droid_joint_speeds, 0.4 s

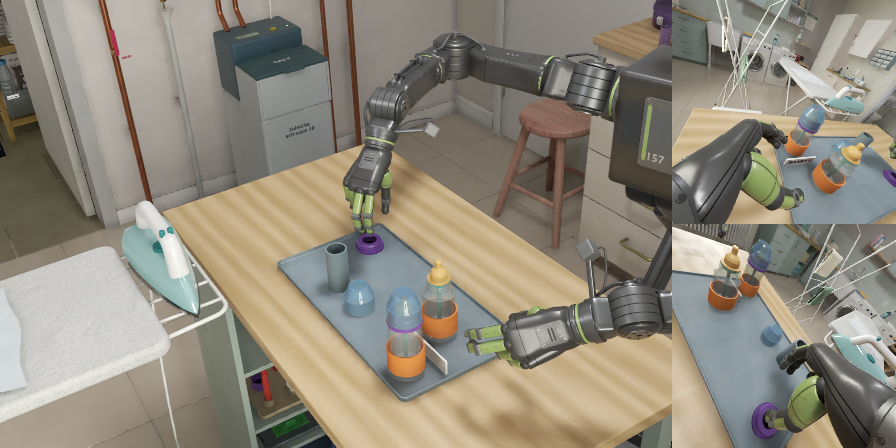R joints 116 84 -114 101 91 -54 4, 475 -427 921, 0 1 -100, 97 24 0, 62, tips 15 8 124, 24 85 125, 7 85 125, -10 40 66, -22 39 60. L joints 69 23 -65 70 -83 40 -146, 615 -43 936, -21 -81 -55, -97 25 0, 70, tips 15 -4 124, 23 -89 126, 6 -90 125, -9 -40 66, -22 -39 59. Torso joints 337. Base. Camera 1434 517 1774, -56 -63 -54, -71 70 -8

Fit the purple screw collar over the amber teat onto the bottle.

[-0.25, 0.12, -0.06, -0.32, 0.55, 0.18, -1.10, 0.35, 0.000, 0.000, 0.000, 0.000, 0.000, 0.000, 0.000, 0.000, 0.000, 0.000, 0.000, 0.000, 0.000, 0.000, 0.000, 0.00, 0.00, 0.00, 0.00, 0.00, 0.00, 0.00, 0.26, 0.000, 0.000, 0.000, 0.000, 0.000, 0.000, 0.000, 0.000, 0.000, 0.000, 0.000, 0.000, 0.000, 0.000, 0.000, 0.000, 0.000, 0.000, 0.000]
